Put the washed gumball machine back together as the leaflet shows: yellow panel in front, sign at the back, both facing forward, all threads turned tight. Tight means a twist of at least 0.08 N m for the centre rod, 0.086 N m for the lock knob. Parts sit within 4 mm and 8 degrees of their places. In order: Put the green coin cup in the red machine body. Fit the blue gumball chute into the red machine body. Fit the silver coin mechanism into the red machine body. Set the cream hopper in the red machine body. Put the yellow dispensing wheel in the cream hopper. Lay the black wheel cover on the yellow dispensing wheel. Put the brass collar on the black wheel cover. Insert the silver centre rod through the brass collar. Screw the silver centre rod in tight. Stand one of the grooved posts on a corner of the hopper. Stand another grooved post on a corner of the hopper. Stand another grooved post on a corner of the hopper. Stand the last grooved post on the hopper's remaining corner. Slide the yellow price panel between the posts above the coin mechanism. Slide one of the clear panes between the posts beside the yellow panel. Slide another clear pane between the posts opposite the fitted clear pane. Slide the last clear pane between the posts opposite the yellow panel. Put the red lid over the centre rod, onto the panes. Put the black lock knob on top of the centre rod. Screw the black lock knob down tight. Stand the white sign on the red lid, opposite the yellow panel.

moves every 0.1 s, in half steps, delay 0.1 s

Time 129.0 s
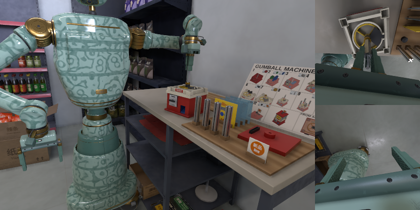C517 R397615404500600501415501448110e332532420 L546528489500600500523500403015e547492559

L500498498500610500500
L500498498498610500500
L500498498498612500500
L500498498500612500500
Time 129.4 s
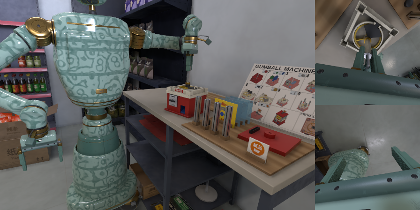C517 R397615404500600501415501448110e332532420 L546528489500600500445500416015e547493559

L500498498500612500500
L500498498498610500500
L500498498498610500500
L500498498498610500500
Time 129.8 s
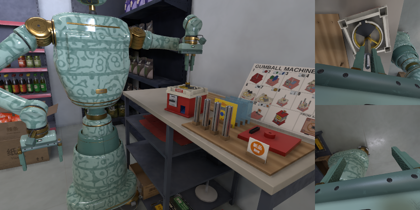C517 R397615404500600501415501448110e332532420 L546528489500600500401500483015e547495558

L500498498498612500500
L498498498500604500500
L498498498500566500500
hold
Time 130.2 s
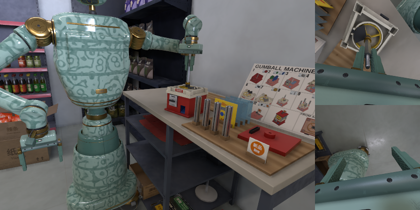C517 R397615404500600501415501448110e332532420 L546528489500600500419500559015e547498557

hold
hold
L498498498500454500510
L498498498500408500500
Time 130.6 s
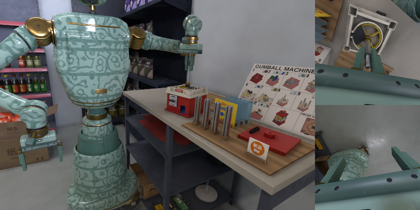C517 R397615404500600501415501448110e332532420 L546528489500600500426500568015e547499557

L500498498498390500500
L500498500498388500500
L500498502500388500500
L500498502500390500500
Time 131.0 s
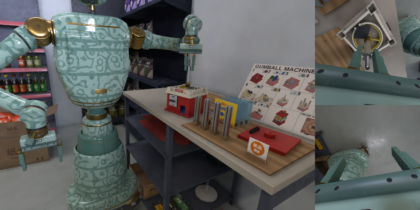C517 R397615404500600501415501448110e332532420 L546528489500600500400500501025e547495558

L500498500500390500500
L498500500500390500500
L498500500500390500500
L500500502500388500500
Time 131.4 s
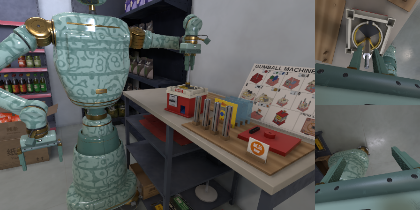C517 R397615404500600501415501448110e332532420 L546527489500600500431500428025e547492559

L500498502500388500500
L500498502500388500500
L500498500500390500500
L500500500500390500500
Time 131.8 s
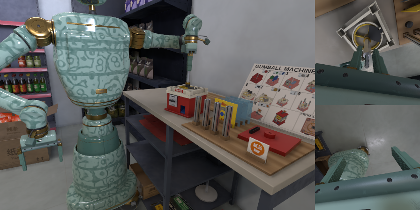C517 R397615404500600501415501448110e332532420 L546527489500600500506500400025e547491559

L500500500500390500500
L500500500500390500500
L498498500500388500500
L498498502500388500500
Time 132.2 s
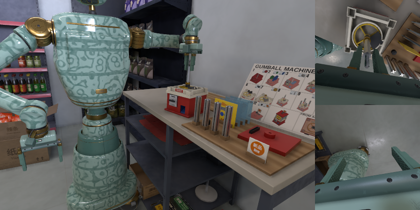C517 R397615404500600501415501448110e332532420 L546528489500600500577500436025e547490559

L500498502500390500500
L500500500500388500500
L500500500500388502500
L498500500500390502500
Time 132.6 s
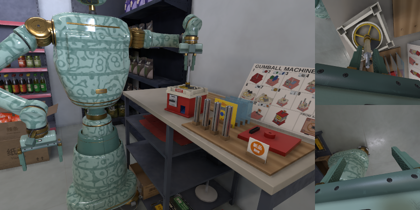C517 R397615404500600501415501448110e332532420 L546527489500600500599500513025e547489560

L500498502500390500500
L500498500500390500500
L500498500500390500500
L498500500500388500500
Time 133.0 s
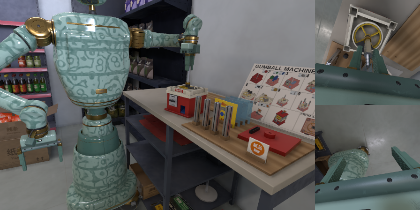C517 R397615404500600501415501448110e332532420 L546527489500600500559500581025e547488560

L498500502500388500500
L500500502500396500500
L500498500500436500500
L500498500500476500500
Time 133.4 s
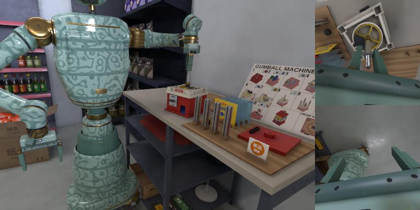C517 R397615404500600501415501448110e332532420 L546528489500600500483500598025e547487560

hold
hold
L500500502500546500488
L500500500500592500500
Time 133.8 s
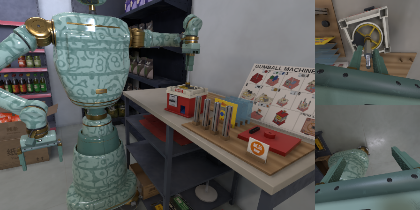C517 R397615404500600501415501448110e332532420 L546527489500600500472500596025e547487560

L500500498500610500500
L500500498500612500500
L500500498498612500500
L500500498498612500500
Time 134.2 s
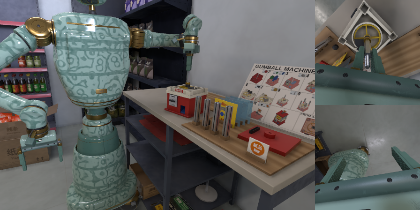C517 R397615404500600501415501448110e332532420 L546527489500600500543500590017e547488560

L500500498500612500500
L500500498500612500500
L500500498498612500500
L500500498498612500500
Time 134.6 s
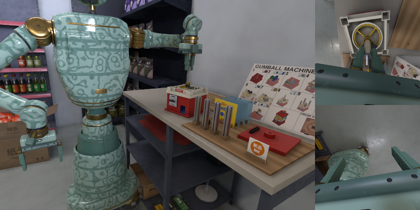C517 R397615404500600501415501448110e332532420 L546527489500600500595500530017e547489560

L498500498500610500500
L498500496500610500500
L498498496500610500500
L498498498498612500500
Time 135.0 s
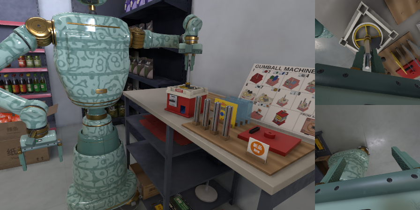C517 R397615404500600501415501448110e332532420 L546528489500600500587500451017e547490559

L498498498498612500500
L498498498498612500500
L498498498500610500500
L498498498500610500500
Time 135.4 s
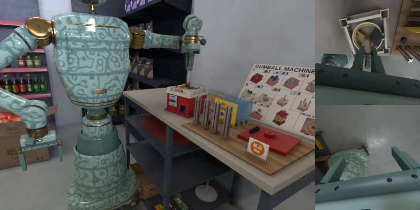C517 R397615404500600501415501448110e332532420 L547528489500600500523500403017e547491559

L498498498498612500500
L498498498498612500500e500502500
L498498498500612500500
L498498498500610500500
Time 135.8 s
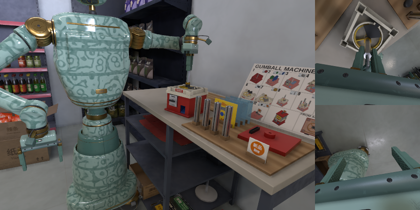C517 R397615404500600501415501448110e332532420 L546528489500600500445500417017e547493559

L498498500498610500500
L498498500498610500500
L498498500500612500500
L500498500500612500500
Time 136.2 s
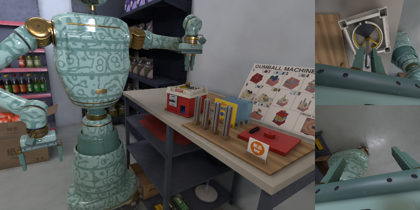C517 R397615404500600501415501448110e332532420 L546528489500600500401500483017e547494558

L500498500500610500500
L500498500500602500500
L500498500500566500500
hold
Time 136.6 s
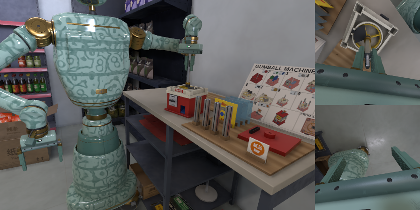C517 R397615404500600501415501448110e332532420 L546528489500600500419500559017e547497557

L500498498498504500500
hold
hold
L500498500500454500510
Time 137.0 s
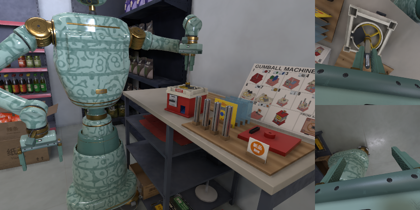C517 R397615404500600501415501448110e332532420 L546528489500600500426500568017e547498557

L500498500500408500508
L500498500500388500500
L498498500500388500500
L500500500500390500500
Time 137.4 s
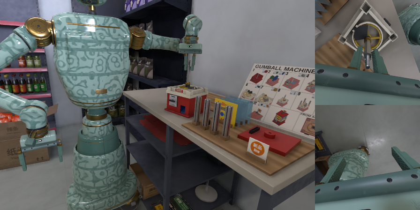C517 R397615404500600501415501448110e332532420 L546527489500600500402500521025e547495558

L500500500500390500500
L500498502500388500500
L500498502500388500500
L498500500500388500500
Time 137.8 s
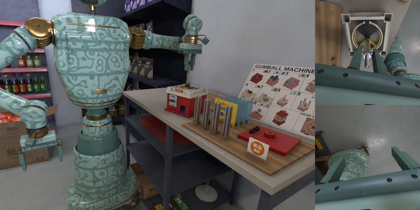C517 R397615404500600501415501448110e332532420 L546527489500600500418500443025e547493558

L498500500500388500500
L500498500500388500500
L500498502500390500500
L500498502500390500500
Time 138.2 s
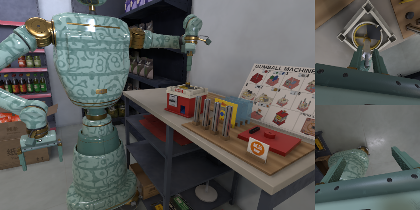C517 R397615404500600501415501448110e332532420 L546528489500600500487500401025e547491559

L498500500500390500500
L500500500500388500500
L500498500500388500500
L500498500500388500500
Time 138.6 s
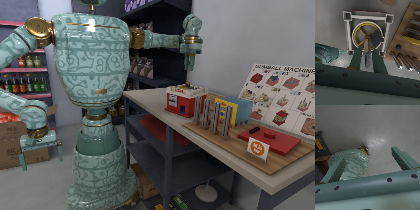C517 R397615404500600501415501448110e332532420 L546528489500600500563500423025e547490560

L498500500500388500500
L500500500500390500500
L500500502500388502500
L500498502500388502500
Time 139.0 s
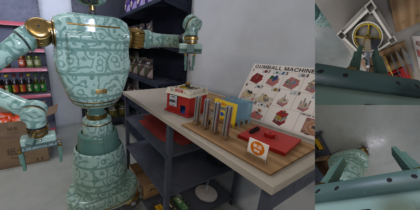C517 R397615404500600501415501448110e332532420 L546528489500600500600500494025e547489560

L500498502500388500500
L498500500500390500500
L498500500500388500500
L500498500500388500500
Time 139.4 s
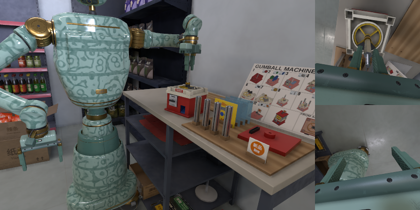C517 R397615404500600501415501448110e332532420 L546528489500600500572500569025e547488560

L500498500500388500500
L500500502500388502500
L500500500500396502500
L500498500500436500500
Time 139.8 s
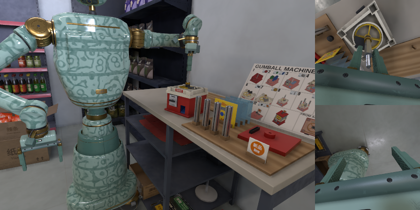C517 R397615404500600501415501448110e332532420 L546527489500600500498500600025e547488560

L498498500500476500500
hold
hold
L500500502500546498486
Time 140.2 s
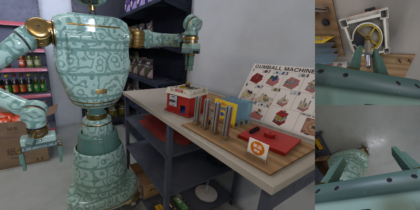C517 R397615404500600501415501448110e332532420 L546527489499600500469500595025e547487560

L500500502500592498500
L500498498498612500500
L500498498500612500500
L500498498500612500500
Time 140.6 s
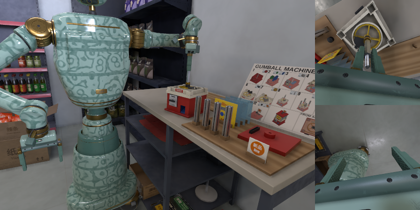C517 R397615404500600501415501448110e332532420 L546528489500600500521500598017e547488560

L500498498500612500500
L500498498500612500500
L500498498500612500500
L500498498500612500500
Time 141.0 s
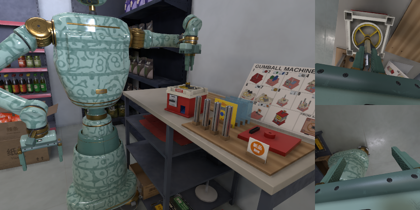C517 R397615404500600501415501448110e332532420 L546528489500600500586500551017e547489560

L500498496500610500500
L498498496500610500500
L498498496500612500500
L498498498500612500500
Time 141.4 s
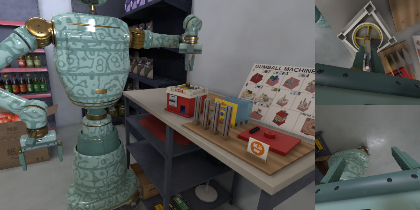C517 R397615404500600501415501448110e332532420 L546528489500600500596500472017e547490559

L498498498500612500500
L498498498500612500500
L498498498500606500500
L498498500500490500500
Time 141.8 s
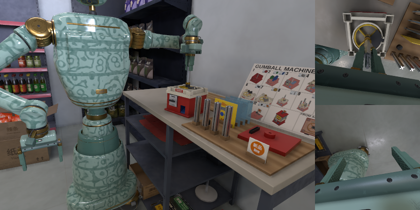C517 R397615404500600501415501448110e332532420 L547528489500600500544500410017e547491559

hold
hold
hold
hold
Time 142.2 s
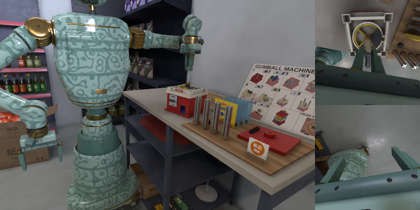C517 R397615404500600501415501448110e332532420 L546528489500600500548500412017e547491559

L502500500500514500500
L502500500500528500500
L502500500500534500500
L502500500500532500500
